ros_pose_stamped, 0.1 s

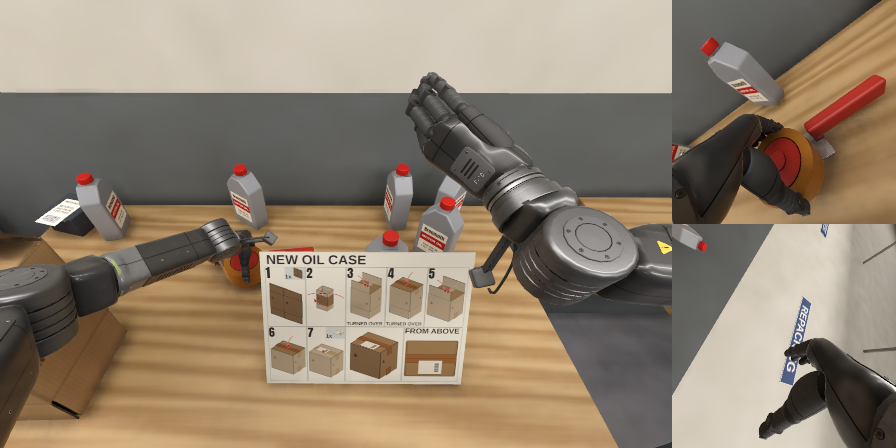R 470 -164 1297, 95 -30 7, 27 93 26, 96, tips 15 -12 123, 21 106 124, 4 107 125, -13 107 122, -28 104 102. L 618 238 822, -1 0 -100, -99 -12 1, 96, tips 16 13 122, 22 -108 123, 3 -103 125, -13 -100 122, -28 -98 106. Base. Head 0 43. Camera 76 0 1481, 72 0 -69, 0 -100 0
right_pose: {position: {x: 0.4699, y: -0.1639, z: 1.2970}, orientation: {x: 0.192, y: 0.653, z: -0.016, w: 0.732}}
right_gripper: {position: 0.0960}
right_thumb: {thumb_x: 0.0148, thumb_y: -0.0121, thumb_z: 0.1230}
right_index: {index_x: 0.0208, index_y: 0.1059, index_z: 0.1241}
right_middle: {middle_x: 0.0041, middle_y: 0.1066, middle_z: 0.1252}
right_ring: {ring_x: -0.0129, ring_y: 0.1073, ring_z: 0.1218}
right_little: {little_x: -0.0278, little_y: 0.1043, little_z: 0.1023}
left_pose: {position: {x: 0.6182, y: 0.2383, z: 0.8219}, orientation: {x: 0.749, y: -0.663, z: -0.002, w: 0.002}}
left_gripper: {position: 0.0960}
left_thumb: {thumb_x: 0.0162, thumb_y: 0.0133, thumb_z: 0.1222}
left_index: {index_x: 0.0224, index_y: -0.1077, index_z: 0.1235}
left_middle: {middle_x: 0.0030, middle_y: -0.1026, middle_z: 0.1254}
left_ring: {ring_x: -0.0133, ring_y: -0.0998, ring_z: 0.1215}
left_little: {little_x: -0.0276, little_y: -0.0977, little_z: 0.1058}
base: {forward: 0.0000, left: 0.0000, turn_left: 0.000}
head: {pan: -0.001, tilt: 0.759}

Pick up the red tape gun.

right_pose: {position: {x: 0.4696, y: -0.1637, z: 1.2970}, orientation: {x: 0.192, y: 0.653, z: -0.016, w: 0.732}}
right_thumb: {thumb_x: 0.0148, thumb_y: -0.0122, thumb_z: 0.1230}
right_index: {index_x: 0.0209, index_y: 0.1055, index_z: 0.1243}
right_middle: {middle_x: 0.0039, middle_y: 0.1070, middle_z: 0.1248}
right_ring: {ring_x: -0.0129, ring_y: 0.1072, ring_z: 0.1218}
left_pose: {position: {x: 0.6178, y: 0.2372, z: 0.8355}, orientation: {x: 0.749, y: -0.663, z: 0.000, w: 0.004}}
left_gripper: {position: 0.0888}
left_thumb: {thumb_x: 0.0150, thumb_y: -0.0340, thumb_z: 0.1232}
left_index: {index_x: 0.0195, index_y: -0.0793, index_z: 0.1292}
left_middle: {middle_x: 0.0038, middle_y: -0.0879, middle_z: 0.1262}
left_ring: {ring_x: -0.0122, ring_y: -0.0919, ring_z: 0.1224}
left_little: {little_x: -0.0274, little_y: -0.0994, little_z: 0.1048}
base: {forward: 0.0000, left: -0.0001, turn_left: 0.000}
head: {pan: -0.004, tilt: 0.759}
